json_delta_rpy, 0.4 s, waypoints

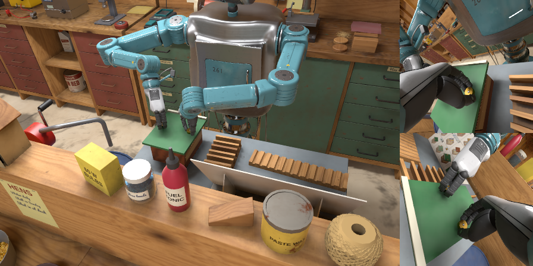R 434 -167 119, -1 0 -100, 86 52 -1, 18, tips 14 31 124, 24 64 125, 6 63 124. L 439 -48 118, 0 1 -100, 69 72 1, 18, tips 16 -31 124, 24 -64 125, 6 -64 125. Base. Camera 1220 353 835, -69 -32 -64, -37 93 -6

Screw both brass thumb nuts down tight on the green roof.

{"right": {"position": {"x": 1.1, "y": 1.3, "z": 1.1}, "rotation": {"roll": 0.2, "pitch": -0.4, "yaw": -26.3}, "grip": 0.19, "thumb": {"thumb_x": -0.5, "thumb_y": -0.8, "thumb_z": 0.1}, "index": {"index_x": 0.0, "index_y": 1.0, "index_z": 0.0}, "middle": {"middle_x": 0.0, "middle_y": 1.0, "middle_z": 0.0}}, "left": {"position": {"x": -1.0, "y": -1.1, "z": 0.6}, "rotation": {"roll": -0.1, "pitch": -0.1, "yaw": -26.7}, "thumb": {"thumb_x": 0.4, "thumb_y": 0.7, "thumb_z": 0.0}, "index": {"index_x": 0.0, "index_y": -0.9, "index_z": 0.0}, "middle": {"middle_x": 0.0, "middle_y": -1.0, "middle_z": 0.0}}, "base": {"forward": 0.3, "left": -0.3, "turn_left": 0.0}}
